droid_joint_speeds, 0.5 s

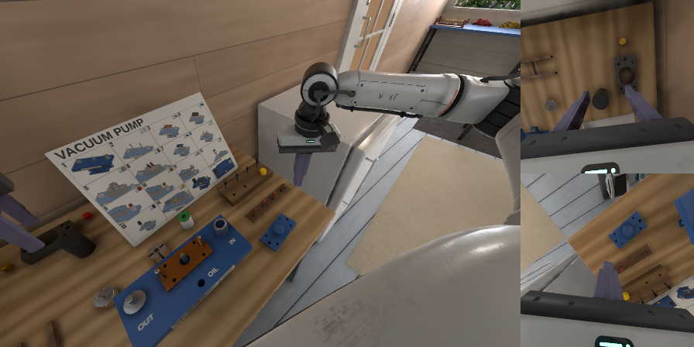R joints 94 61 -92 113 -88 90 -106, 418 -278 918, 0 0 -100, 38 92 1, 0. L joints 102 44 -112 69 -79 83 -47, 556 361 899, -4 6 -100, 94 35 -1, 78. Torso joints 339. Base. Camera 143 -34 1310, 63 -29 -72, -42 -91 0

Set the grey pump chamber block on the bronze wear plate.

[0.00, 0.00, 0.00, 0.00, 0.00, 0.00, 0.00, 1.00, -0.33, -0.18, 0.09, -0.72, 0.12, -0.17, -0.51, 0.39, 0.000, 0.000, 0.000, 0.000]
